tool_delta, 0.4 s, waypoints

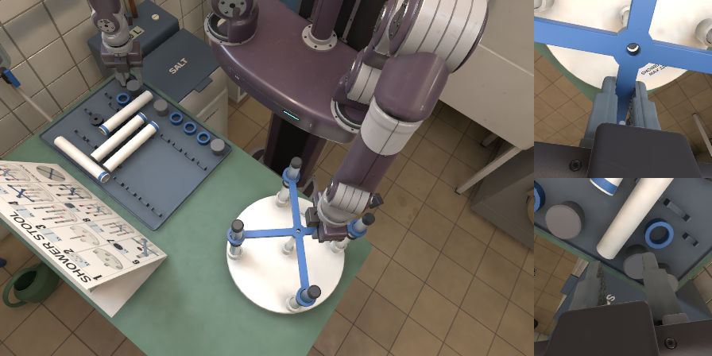R -301 848 686, 1 100 0, -99 1 -13, 37. L 195 759 229, 0 100 0, -9 0 100, 15. Base. Camera 968, 9 90 42, 99 -10 0

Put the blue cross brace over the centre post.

R500500500500500499500 L499501528500500500485 B500500500
